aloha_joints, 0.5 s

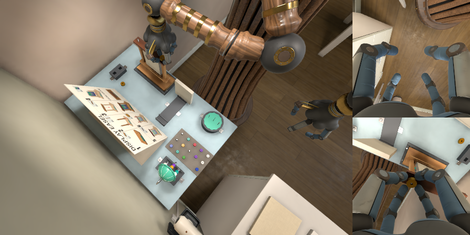R joints -48 56 129 140 -41 -95 30, 285 -407 1059, -1 0 -100, -67 -74 1, 32, tips 0 -25 179, 26 0 179, 0 26 179, -26 0 179. L joints 93 61 -136 130 37 -80 99, 347 308 973, 0 0 -100, -71 -71 0, 90, tips 0 55 179, 55 0 179, 0 -55 179, -54 0 179. Torso joints 629. Base. Camera 745 -161 1740, -28 -11 -95, -34 94 -1
[1.626, 1.057, -2.380, 2.261, 0.654, -1.394, 1.733, 0.46, 0.000, 0.055, 0.179, 0.055, 0.000, 0.179, 0.000, -0.055, 0.179, -0.054, 0.000, 0.179, -0.837, 0.982, 2.252, 2.441, -0.715, -1.653, 0.526, 0.16, 0.000, -0.025, 0.179, 0.026, 0.000, 0.179, 0.000, 0.026, 0.179, -0.026, 0.000, 0.179, 0.629, 0.000, 0.000, 0.000]

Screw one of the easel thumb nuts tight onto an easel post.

[1.625, 1.056, -2.380, 2.258, 0.654, -1.393, 1.732, 0.46, 0.000, 0.055, 0.179, 0.055, 0.000, 0.179, 0.000, -0.055, 0.179, -0.055, 0.000, 0.179, -1.140, 0.712, 2.297, 2.443, -0.537, -1.872, -0.268, 0.16, 0.000, -0.025, 0.179, 0.026, 0.000, 0.179, 0.000, 0.026, 0.179, -0.026, 0.000, 0.179, 0.630, 0.000, 0.000, 0.000]
